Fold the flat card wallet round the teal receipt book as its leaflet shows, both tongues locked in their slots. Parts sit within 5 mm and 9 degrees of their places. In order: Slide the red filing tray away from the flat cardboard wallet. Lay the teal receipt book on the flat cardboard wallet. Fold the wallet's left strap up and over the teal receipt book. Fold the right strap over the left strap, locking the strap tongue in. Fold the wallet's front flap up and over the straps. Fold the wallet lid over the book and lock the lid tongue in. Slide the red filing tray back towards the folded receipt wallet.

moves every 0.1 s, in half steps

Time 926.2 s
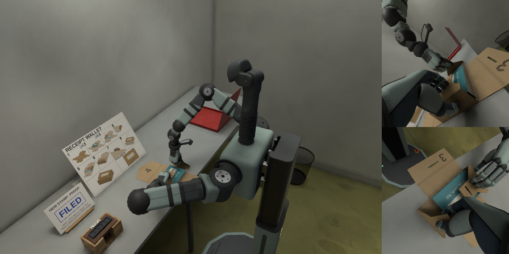C533 R477749538527581552462558428000t513530604i518541604m504542604r490542603e517645547 L460752502509588546483547414044t513489604i518433605m504432605r490432602e450677406

R509486514481500511500t500499500i500501500m500501500r500501500
R509488514481500511500
R507488512482500510500t500500499i500502500m500502500r500502500
R507488512482500510500t500499500i500502500m500502500r500502500
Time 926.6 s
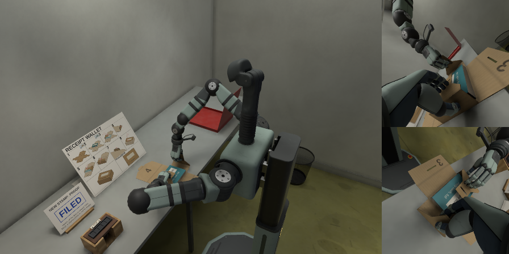C533 R478747541520589540458545421002t513529604i518543604m504543605r489543603e524643557 L461752502509588546483547414043t513489604i518433605m504433605r490432602e450677406

R507486512482500510500t500495500i500505500m500506500r500506500 Lm499500500
R510486512481500511500t500491501i500511501m500512501r500510500
R510486512479500512500t500489500i500515501m500514500r500512500
R509484514478502511500t500488500i500515501m500514500r500514500
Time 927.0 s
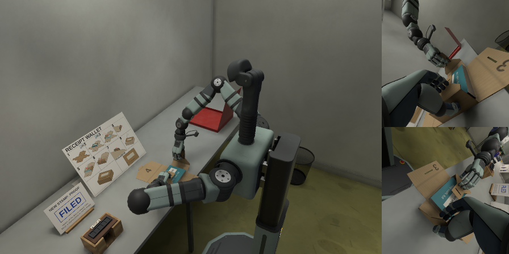C533 R479744543513596526455529416025t513519604i518556605m504556605r489555602e533644567 L461752502509588546483547414043t513489604i518433605m503433605r490432602e450677406

R509474511475504513500t500488500i500514500m500513500r500514500e554516552 Lm500499500
R509464508472506516500t500488500i500512500m499512500r500511500
R511456507469506518500t500488500i500512500m499512500r500512500
R511456507469508518500t500489500i500511500m500511500r500513500
